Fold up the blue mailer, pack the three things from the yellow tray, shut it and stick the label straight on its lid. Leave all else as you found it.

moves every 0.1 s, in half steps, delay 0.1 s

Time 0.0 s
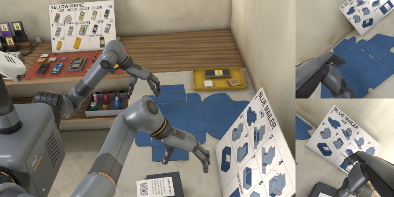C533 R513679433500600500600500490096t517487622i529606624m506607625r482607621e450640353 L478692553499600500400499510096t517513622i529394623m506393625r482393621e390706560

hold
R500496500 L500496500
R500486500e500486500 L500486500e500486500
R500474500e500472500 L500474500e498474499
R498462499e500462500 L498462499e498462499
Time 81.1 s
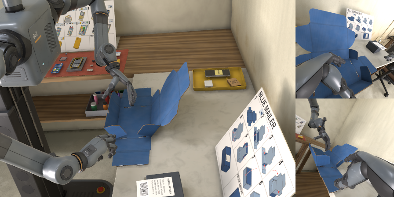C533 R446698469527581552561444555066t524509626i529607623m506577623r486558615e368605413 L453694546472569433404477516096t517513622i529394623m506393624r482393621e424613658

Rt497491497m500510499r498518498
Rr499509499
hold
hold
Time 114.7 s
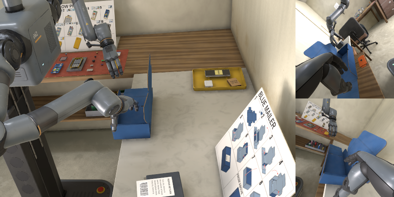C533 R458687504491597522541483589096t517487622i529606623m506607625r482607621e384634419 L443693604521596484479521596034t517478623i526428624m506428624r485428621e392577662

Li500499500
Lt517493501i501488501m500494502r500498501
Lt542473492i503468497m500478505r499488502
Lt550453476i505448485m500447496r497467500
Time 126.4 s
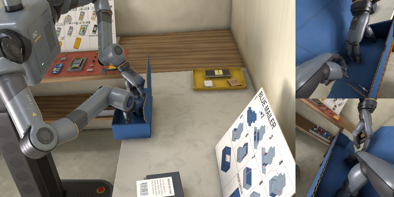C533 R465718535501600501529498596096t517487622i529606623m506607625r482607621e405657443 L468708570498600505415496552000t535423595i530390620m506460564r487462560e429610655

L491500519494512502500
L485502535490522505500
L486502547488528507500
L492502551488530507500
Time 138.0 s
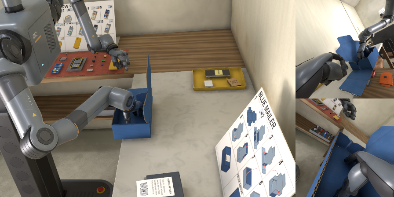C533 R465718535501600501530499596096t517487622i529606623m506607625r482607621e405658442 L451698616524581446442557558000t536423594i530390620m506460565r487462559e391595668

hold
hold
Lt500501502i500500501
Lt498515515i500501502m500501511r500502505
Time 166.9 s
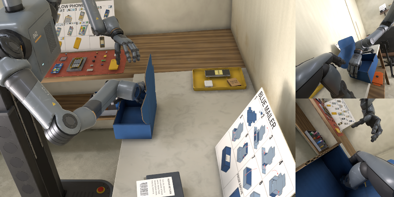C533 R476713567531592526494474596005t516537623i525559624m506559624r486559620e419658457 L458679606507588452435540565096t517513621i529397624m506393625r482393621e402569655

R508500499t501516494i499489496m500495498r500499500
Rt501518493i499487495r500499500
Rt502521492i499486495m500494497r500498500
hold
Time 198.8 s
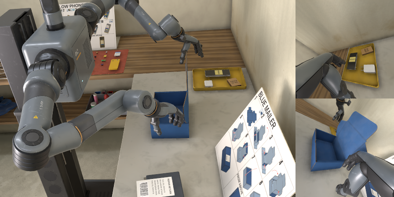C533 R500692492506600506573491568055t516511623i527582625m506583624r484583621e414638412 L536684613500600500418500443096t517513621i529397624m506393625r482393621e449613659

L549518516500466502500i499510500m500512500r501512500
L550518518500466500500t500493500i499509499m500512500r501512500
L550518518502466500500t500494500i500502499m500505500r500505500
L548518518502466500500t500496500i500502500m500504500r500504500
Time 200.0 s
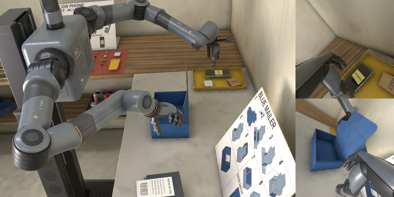C533 R500692492506600506573491568055t516511623i527582625m506583624r484583621e414638412 L567697625499600499481499402070t517496623i527411625m506410625r484410621e481631633

L527510512502480498500
L508502505
hold
hold
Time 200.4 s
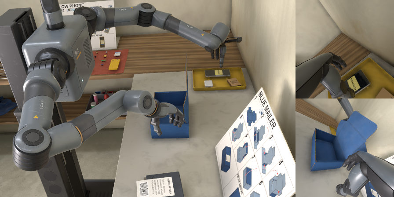C533 R500692492506600506573491568055t516511623i527582625m506583624r484583621e414638412 L572699627500600500493500400070t517496623i527411625m506410625r484410621e484633627

hold
hold
L492534495
L485566491
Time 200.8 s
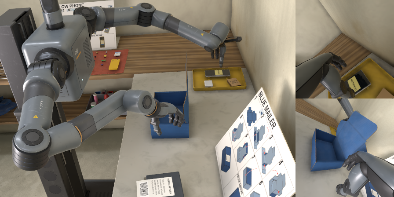C533 R500692492506600506573491568055t516511623i527582625m506583624r484583621e414638412 L572699627500600500493500400070t517496623i527411625m506410625r484410621e483634628

L489570493
L498556496
L500544498
L498532500
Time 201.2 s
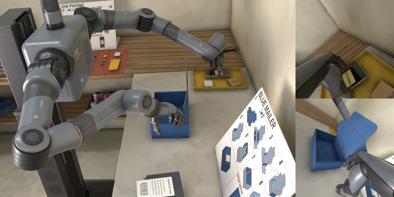C533 R500692492506600506573491568055t516511623i527582625m506583624r484583621e414638412 L570712626500600500493500400070t517496623i527411625m506410625r484410621e483639625

L498516500
L498510502498500500500
L500508504
Lm500499500
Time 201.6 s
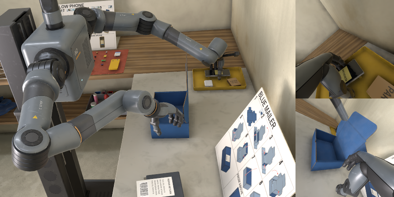C533 R500692492507600506573491568055t516511623i527582625m506583624r484583621e414638412 L570715625500600501492501400069t517496623i527411625m506411624r484410621e484641624

Lt500497500i500503500m500502500r500503500
Lt500494500i500505500m500505500r500505500
L498506504i500505500r500505500e500494506
L498506504t500495500i500505500m500505500r500505500
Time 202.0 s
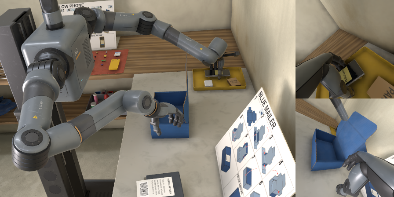C533 R500692492506600506573491568055t516511623i527582625m506583624r484583621e414638412 L570715626500600501492501400061t517491623i527415625m506414624r484414621e484641624

L500504504t500495500i500505500m500505500r500505500
Li500505500m500505501r500505500
Lt500501500i500500501r500505500
L498504502i500499500m500505500r500499500
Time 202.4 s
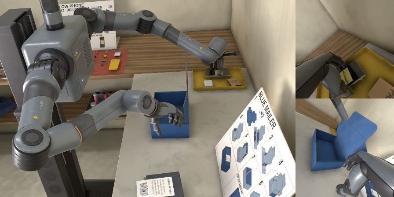C533 R500692492506600506573491568055t516511623i527582625m506583624r484583621e414638412 L570715626500600501492501400056t517490624i527418625m506418625r484419621e484640624

L498500502t500498500i500501500m500499500r500500499
L500482502t500492500i500504499m500499500r500501500
L500460502t500488500i500506500m500500499r500501500
L500432502t500488499m500503499r500501500
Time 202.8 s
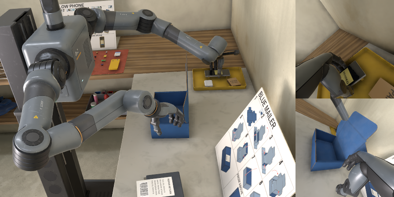C533 R500692492506600506573491568055t516511623i527582625m506583624r484583621e414638412 L570713626500600500492500400055t517490624i527418625m506418625r484419621e483640625

L498418500t501489499i499507499m500504499r500501500
L500442500
Lr500501500
L500500500m500504500r500501500
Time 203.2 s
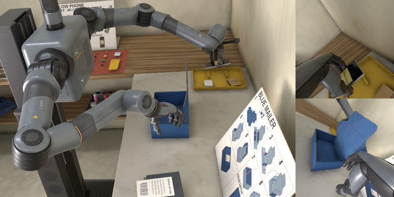C533 R500692492506600506573491568055t516511623i527582625m506583624r484583621e414638412 L570700627500600500492500400054t516488624i527419624m506418624r484420621e482634629

hold
L500502500
L498520498
L498542496e507512487
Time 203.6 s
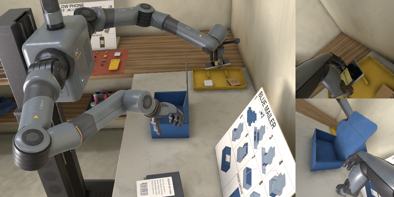C533 R500692492506600506573491568055t516511623i527582625m506583624r484583621e414638412 L570701627500600500492500400054t516489624i527419624m506418625r485421621e483634629

L500548498
L502540498
L500530498
L498520500
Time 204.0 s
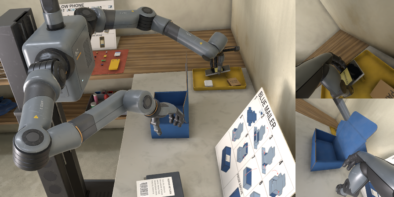C533 R500692492506600506573491568055t516511623i527582625m506583624r484583621e414638412 L570711626500600500492500400054t516489624i527419624m506418625r485421621e483638626

L498516500
L500516498t501492500i500505500m500503500r500501500
L500512500t500497500i500502500m500501500r500501500
Lt499500500i500499500m500499500r500501500
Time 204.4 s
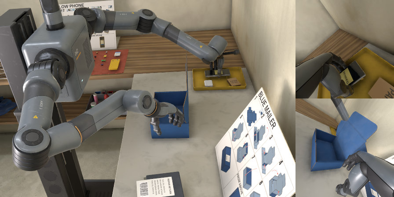C533 R500692492506600506573491568055t516511623i527582625m506583624r484583621e414638412 L570714626500600500492500400054t517489624i527419625m506419625r484419621e484639625

Lt500501500i500498500m500498500r500499500
Lt500501500i500497500m500497500
Lt500502500i500497500m500497500r500498500
hold
Lr500498500
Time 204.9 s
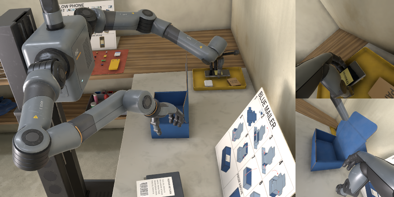C533 R500692492506600506573491568055t516511623i527582625m506583624r484583621e414638412 L570714626500600500492500400060t516492624i527415625m506415625r484418621e484640625

Lr500497500
L500504500t500499500
L502508500
L502510500
L502510498
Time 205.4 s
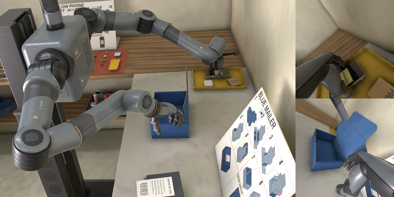C533 R500692492506600506573491568055t516511623i527582625m506583624r484583621e414638412 L570715626500600500493500400061t516492624i527415625m506415624r484415621e484640625

L502510500
hold
hold
Lt500498500i500503500m500503500r500503500
Lt500495500i499505500m500505500r500505500
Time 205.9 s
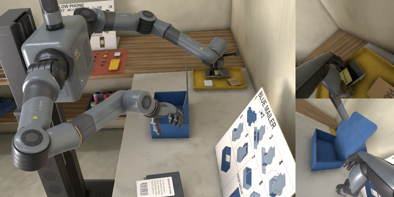C533 R500692492506600506573491568055t516511623i527582625m506583624r484583621e414638412 L570715626500600501493501400061t516492624i527415625m506415624r484415621e484641624

Li499505500r500505500
L500506500t500501500i500501500m500501500r500505500
Lt501495500i500502500
Lt501489499i500504500m500501500r500501500
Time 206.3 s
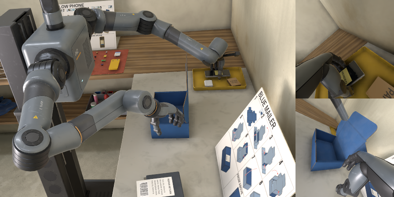C533 R500692492506600506573491568055t516511623i527582625m506583624r484583621e414638412 L571716626500600500492500400056t516491624i527418625m506419624r484420621e484641624

Lt501484499i500507500m500502500r500501500
Lt500486499
L500502500t500486499i499509500m500504500
Li499509499
hold
L500502498
L500500498
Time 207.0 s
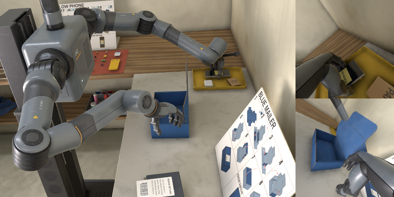C533 R500692492506600506573491568055t516511623i527582625m506583624r484583621e414638412 L571716626500600500492500400053t516489624i527419625m506419624r484420621e484641624

L500492498
L500482500
L500466500
L500454500
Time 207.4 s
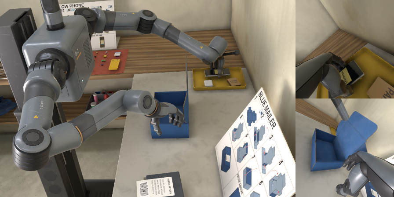C533 R500692492506600506573491568055t516511623i527582625m506583624r484583621e414638412 L571713626500600500493500400053t516489624i527419625m506419625r484420621e484640624

L500440500
L500436500
L500456500
hold
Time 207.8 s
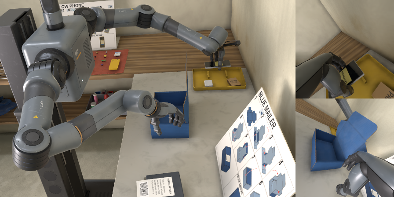C533 R500692492506600506573491568055t516511623i527582625m506583624r484583621e414638412 L571701625500600500492500400053t516489624i527419625m506419625r484420621e483635628

hold
hold
hold
L479494488500514500500e484484529
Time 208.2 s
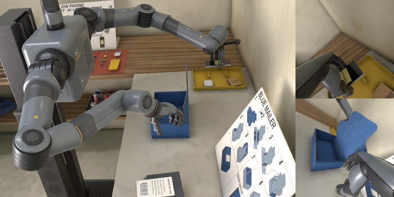C533 R500692492506600506573491568055t516511623i527582625m506583624r484583621e414638412 L571701626500600500492500400053t516489624i527419625m506419625r484420621e483634628

L458490477500530500500e468474557
L448488474500536500500
L446488472500536500500
L448488472500536500500
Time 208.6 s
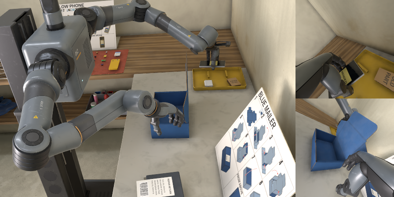C533 R500692492506600506573491568055t516511623i527582625m506583624r484583621e414638412 L562699621500600500472500404053t516489624i527419625m506419625r484420621e478630637

L450488472500536500500
L450490472498536502500
L450490472498536502500
L450488474500536500500
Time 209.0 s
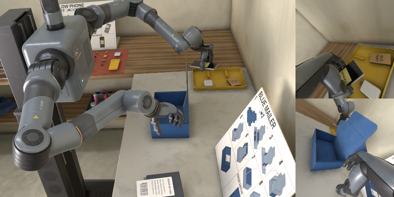C533 R500692492506600506573491568055t516511623i527582625m506583624r484583621e414638412 L552697615500600500447500415053t516489624i527419625m506419625r484420621e469626647

L448490472500536500500
L435494469498534500500
L421498466498534502500e454472530
L415498462500536502500
